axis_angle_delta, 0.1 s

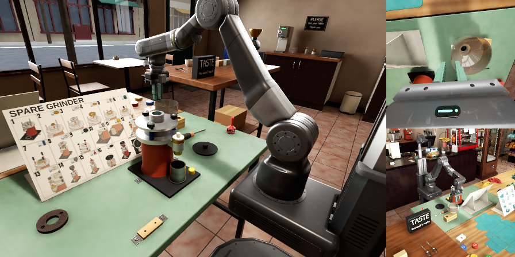R 696 -46 207, 0 0 -100, 1 -100 0, 22. Base. Camera -53 606 515, 56 -71 -43, -77 -64 5

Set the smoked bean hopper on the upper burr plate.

position: 0.1 -0.1 -2.8
base: 0.0 0.0 0.0
